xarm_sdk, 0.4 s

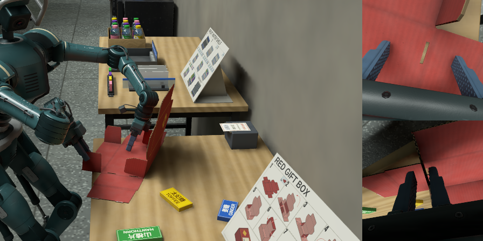R 332 -96 844, 55 -3 -84, 6 100 0, 19. L 443 131 798, -33 -2 -95, -2 100 -1, 90. Base. Camera 842 -1582 1682, -11 91 -41, 99 13 4
right.set_servo_cartesian([331.6, -95.8, 843.8, 179.9, 33.3, 176.6])
right.set_gripper_position(149)
left.set_servo_cartesian([442.8, 130.7, 797.8, -179.4, -19.1, -178.9])
left.set_gripper_position(693)
base.move(0.0, 0.0, 0.0)

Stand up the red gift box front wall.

right.set_servo_cartesian([333.1, -96.2, 842.9, 179.9, 32.8, 176.6])
right.set_gripper_position(102)
left.set_servo_cartesian([441.3, 133.0, 785.5, -179.3, -22.5, -178.9])
base.move(-0.2, 0.1, 0.0)
